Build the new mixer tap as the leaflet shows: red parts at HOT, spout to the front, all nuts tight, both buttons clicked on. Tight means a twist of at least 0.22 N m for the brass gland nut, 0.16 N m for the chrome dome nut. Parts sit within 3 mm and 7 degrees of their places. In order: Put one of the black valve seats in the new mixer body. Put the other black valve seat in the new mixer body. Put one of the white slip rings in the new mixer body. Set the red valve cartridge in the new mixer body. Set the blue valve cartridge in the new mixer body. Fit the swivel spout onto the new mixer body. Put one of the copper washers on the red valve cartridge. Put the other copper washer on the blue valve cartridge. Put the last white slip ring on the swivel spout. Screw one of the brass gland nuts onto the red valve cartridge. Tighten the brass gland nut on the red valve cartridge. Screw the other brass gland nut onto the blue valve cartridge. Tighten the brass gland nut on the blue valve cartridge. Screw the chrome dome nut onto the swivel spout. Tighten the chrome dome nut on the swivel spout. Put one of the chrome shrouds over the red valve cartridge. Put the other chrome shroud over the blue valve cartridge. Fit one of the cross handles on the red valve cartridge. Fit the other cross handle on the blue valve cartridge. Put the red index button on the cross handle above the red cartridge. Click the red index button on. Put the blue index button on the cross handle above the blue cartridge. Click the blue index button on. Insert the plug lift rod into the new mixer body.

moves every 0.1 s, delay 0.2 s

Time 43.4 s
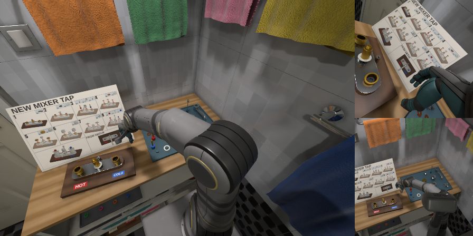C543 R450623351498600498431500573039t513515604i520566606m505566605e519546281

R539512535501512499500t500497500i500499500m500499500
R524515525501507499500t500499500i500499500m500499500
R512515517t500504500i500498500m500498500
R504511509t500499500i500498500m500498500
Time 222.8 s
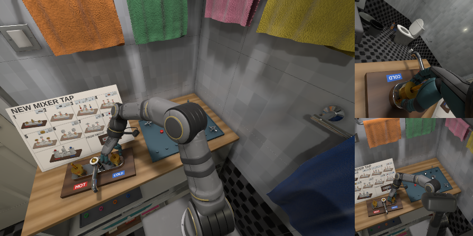C543 R434636331500600500442500418040t513513604i520566606m506566605e507561313

R501499500500501500500t500502500i500497500m500498500
R501499500500505500500t500505500i500494500m500495500
R501499501500516500500m500495500
R501499501500530500500t500504500i500499499m500498500
R501499501500547500500t501507499i499495499m500497499
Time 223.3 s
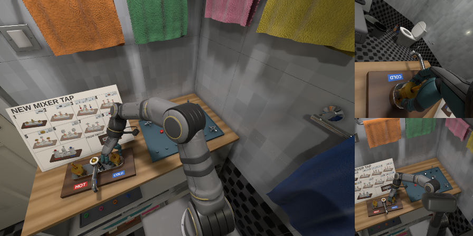C543 R434636331500600500441500419036t513515604i520563606m506564605e507560312

R501500501500560500500t502516497i498490498m499492498
R501500500500567500500t503524494i498486497m499488496
R502500501500569500500
R502499501500561501500t504525493i499486497m500489496
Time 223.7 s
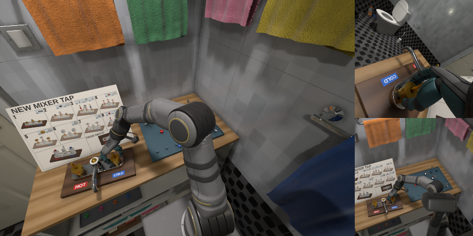C543 R434636331500600500414501449034t512516604i520562605m505562605e511555305

R502500501500552501500
R502500501500544500500
R501500500500540500500
R500500500500537500500
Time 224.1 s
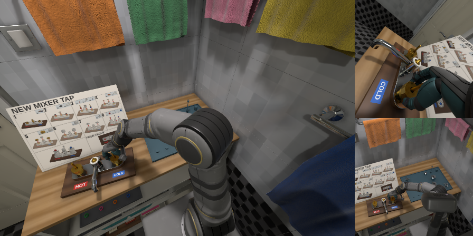C543 R434636331500600500401501517032t512517604i521562605m505562605e515548291

R500500499500534501500e494499482
R500500500500533500500
R500500500500535500500
R500500501500543499500
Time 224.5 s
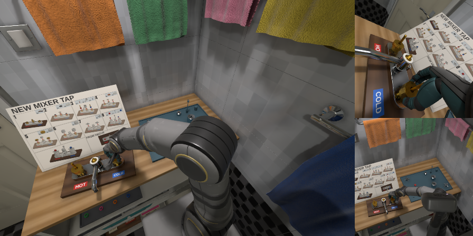C543 R434636331500600499420501560032t512518604i521562606m505562605e513547283

R500499501501551499500t506523493i497484496m499487496e477505491
R500499501502549499500
R500499501502541499500
R501499501502532499500
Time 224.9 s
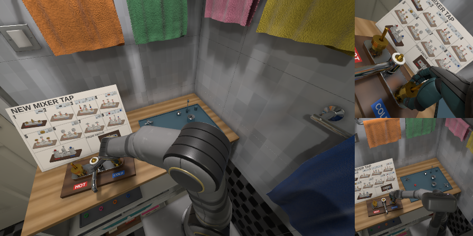C543 R434636331499600498456502590032t511518604i521562606m505562605e508548280

R501499501501527499500
R501499501501525499500
R501499501500495500500
Rt508524493i498485496
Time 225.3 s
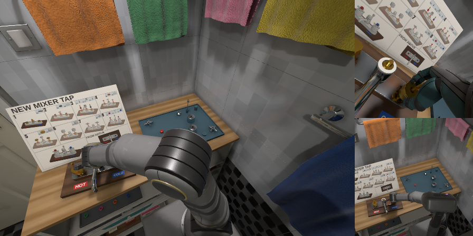C543 R434636331499600500491500600032t510518604i520562605m505562605e502550279

hold
hold
Rm500490497
R500500500500502500500
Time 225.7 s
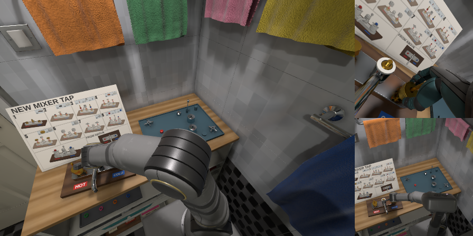C543 R434636331499600499484500599032t513517604i521561605m504561605e504549279

R500500500500509500500
R500500500500517500500
R500500500500522500500
R500499500500522500500
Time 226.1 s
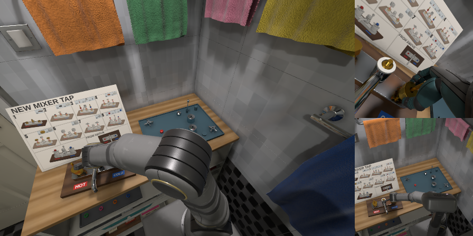C543 R434636331499600500488500599032t513517604i521561605m505561605e503550279

R501499500500516500500
hold
Rt510524493m500488496
hold
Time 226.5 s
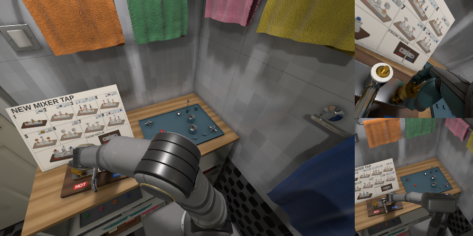C543 R434636331499600500507500600032t509517604i521561605m505562605e499551279

hold
Rt508516496i497490498m500492498
R501498501t502504500i499498500m500498500
R501497501t500499500i500501500m500501500
R501493501t500499500i500501500m499501500
R500480500t500499500i500502500m499502500
R501465501t500498500i500502500m500502500
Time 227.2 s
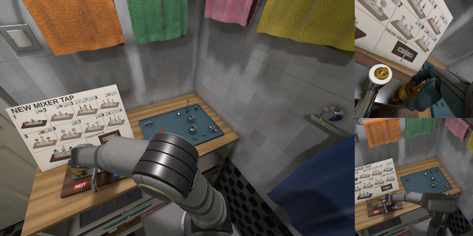C543 R434636331499600500510500599034t509516604i521562606m506563606e499551279

R503447505t501494500i500505500m500505500
R510439512t503496500i499504500m500503500
R523451529500499500500
R537471546
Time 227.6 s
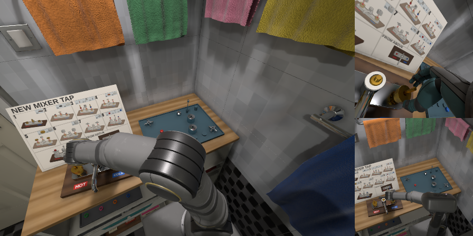C543 R435624332499600500511500599042t509512604i521566606m505567606e505549279

R548492560t501500500
R552504565t501500500
R554509566500499500500
R554510566
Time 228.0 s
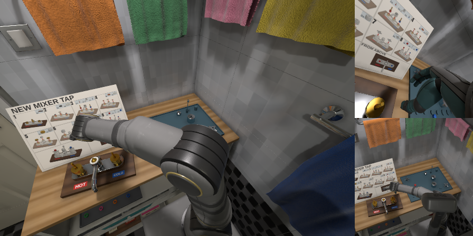C543 R443615343499600500510500600044t512511604i521568606m505568606e511547280

R554510566
R554510566
R553510566501499499500
R553510566
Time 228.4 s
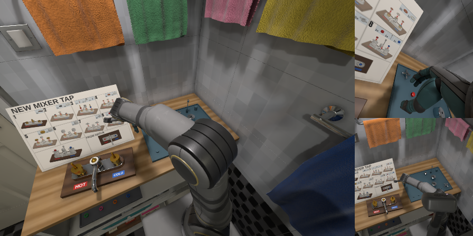C543 R462618367499600499509501600045t512511604i520568606m505568606e512548285

R554510566
R554510566
R554510566501499500500
R553512566
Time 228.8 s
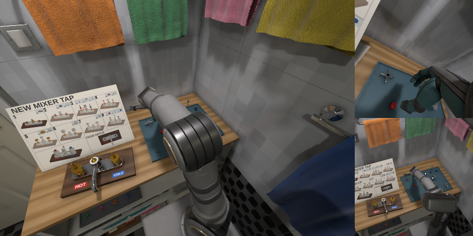C543 R477621385500600499508501600045t512511604i520568606m505568606e509550291

R550515562
R545519556500499500500
R534526542
R523531528
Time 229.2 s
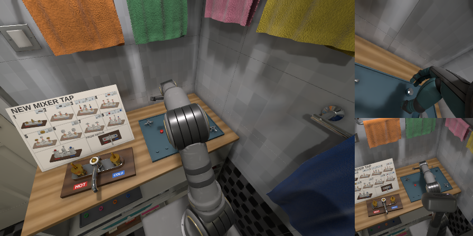C543 R495625409500600499507501600045t512511604i520568606m505568606e509558310

R513529516
R508522510
R504513506
hold
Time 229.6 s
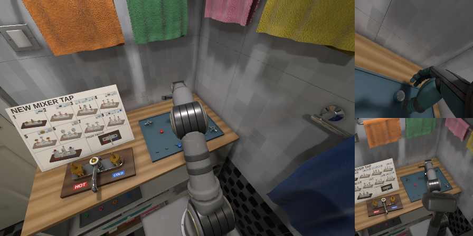C543 R503635418500600499507501600045t512511604i520568606m505568606e510564318

hold
hold
hold
R500508499t500501500i500499499
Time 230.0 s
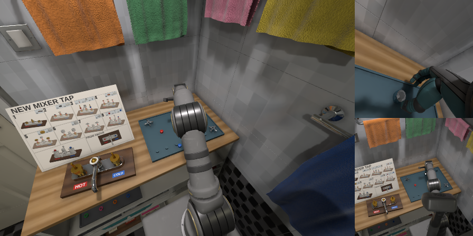C543 R504637419500600499507501600045t512511604i520568606m505568606e510565319

R500517499
R500527499
R500529500
R501526500
R500518500501500500500
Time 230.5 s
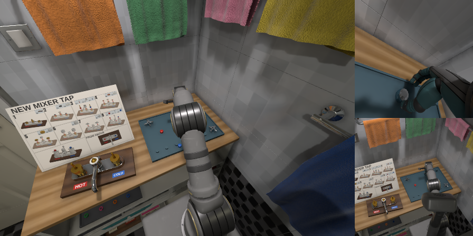C543 R504642419500600499507501600043t512511604i520567605m505568606e510567321

R500511500
hold
hold
hold
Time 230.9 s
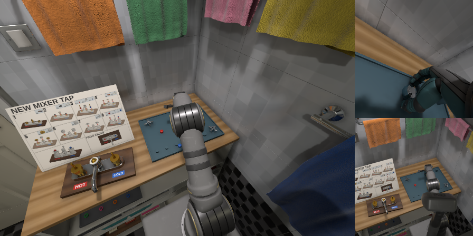C543 R504648419500600500507500600043t512511604i520567605m505568606e509568322

Rt500503500i500498500m500497499
Rt500505500i500496500m500494499
Ri500496501m500495500
Rt500504500i500496500m500496500
Rt500504500i500496500m500496500
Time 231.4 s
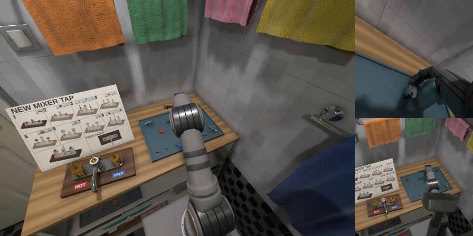C543 R504649419500600500507500600037t512514604i520564605m505564605e509568322

Rt500504500i500495500m500495500
Rt500504500m500495500
Rt500504500i500496500m500495500
Rt500499500i500495500m500501500
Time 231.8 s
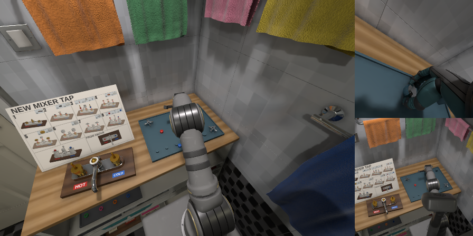C543 R504648419500600500507500600029t513518604i520559605m505559605e509568322

hold
Rt500505499i499499500m500497499
Rt501511498i499498499m500494498
Ri499499499m500495499
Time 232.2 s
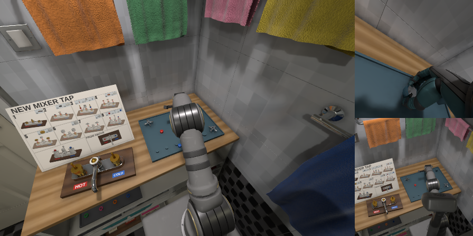C543 R504648419500600500507500600028t512517605i521556606m505558605e509568322

Rt501511498i499497499
Ri499496499m500495499
hold
Rm500494498
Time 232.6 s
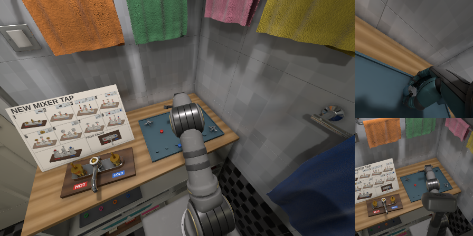C543 R504648419500600500507500600025t513519604i520557605m505557605e509568322

Rt501511498
hold
R499492499500497500500i500495499
R497479496500491500500t501512498
R488469486500481500500m500494498
R475467471500470500500t500512497
R461471457500461500500t500513497m500493498
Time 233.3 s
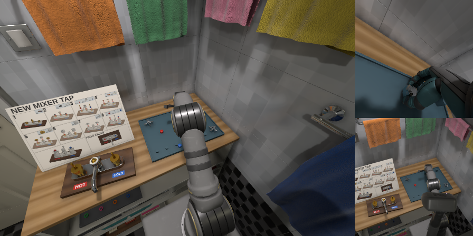C543 R503644418500600500499500600025t513519605i520556605m505557605e512565320

R453475449500456500500t501514496i499494498
R450478446500454500500m499492497
R449480445500453500500
R448482445500453500500
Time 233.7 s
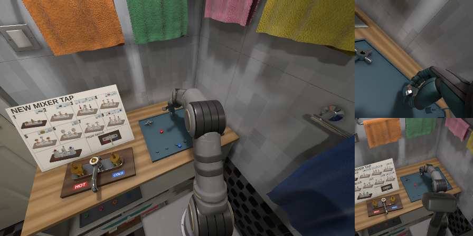C543 R490636403500600500456500590025t513520604i520556605m506558606e521557312

R448482444499453500500e507492486
R448482444499453500500e502494489
R448482444499453500500
R448482444499453501500
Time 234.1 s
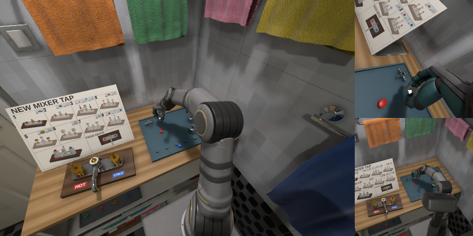C543 R473630386501600500417500556025t513519604i520556605m505557605e525554306

R449482444499454501500
R449482445499454501500
R449482444499454500500
R449483444499453500500
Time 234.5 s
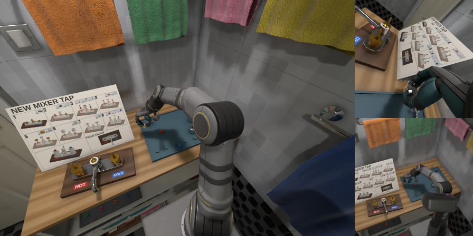C543 R457624368500600501400500509025t513519604i520556605m505557605e524553306

R449483445499453500500
R449483445499454500500
R449482445499454500500
R450483446500455500500
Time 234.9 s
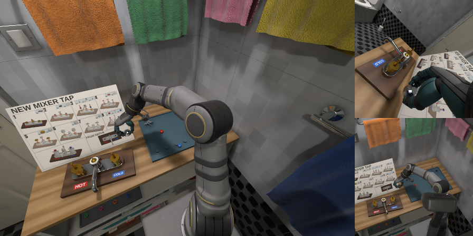C543 R443619352501600500407501464025t513519604i520556605m505557605e520555309

R452486448500457501500
R456491453500462501500t500513497i499495499
R462498460499471500500
R470505471499480500500
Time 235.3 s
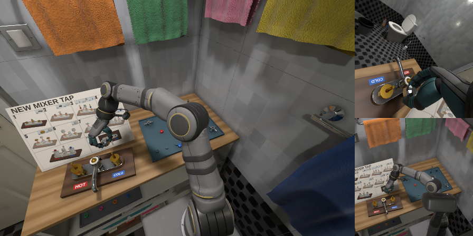C543 R425614333500600501439501420025t513519604i520556605m505557605e506563316

R479510482
R488510491
hold
R499502499
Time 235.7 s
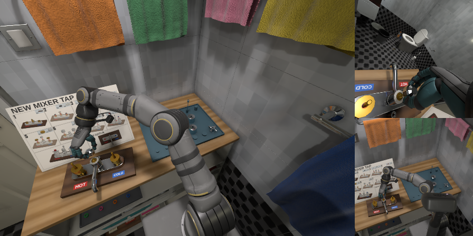C543 R417616325501600500454500411025t513519604i520557605m505557605e498568317

R500500500
hold
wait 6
R502507500
R502514501
